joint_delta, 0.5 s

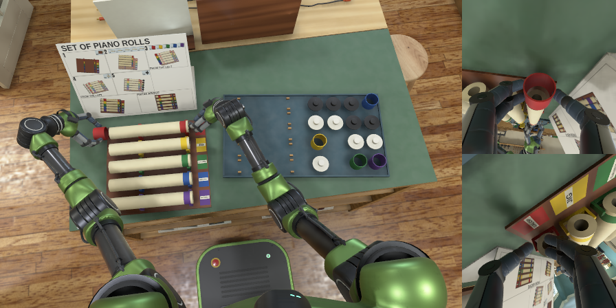R joints -24 28 77 1 -65 -113, 652 124 45, 2 67 -74, -87 38 32, 17, tips 0 -18 145, 12 17 147, -12 16 146. L joints 37 47 44 47 -78 150, 654 482 46, -6 -56 -83, 100 -3 -5, 42, tips 0 30 145, 12 -30 147, -12 -29 146. Torso joints 608. Base. Camera 159 47 1194, 30 -3 -95, -12 -99 0

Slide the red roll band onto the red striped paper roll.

R502500501502500498501t500500501i500500500m500500500 L498495510499498505486t500490498i500510498m500507498 B500500500
